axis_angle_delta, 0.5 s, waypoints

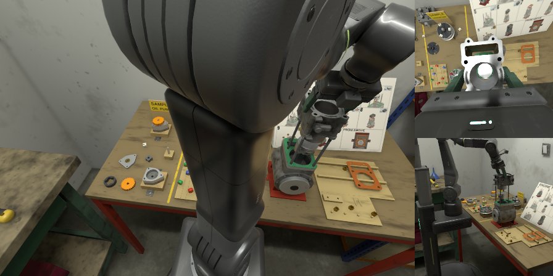R 376 -233 1191, 38 1 -93, 1 -100 0, 85. Base. Head 9 46. Camera -90 11 1517, 69 11 -72, 15 -99 0

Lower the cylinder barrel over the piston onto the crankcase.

position: -0.1 0.0 -7.3; rotation: 0.15 -0.99 0.04 0.1; gripper: 7.5
head: -0.2 -0.1
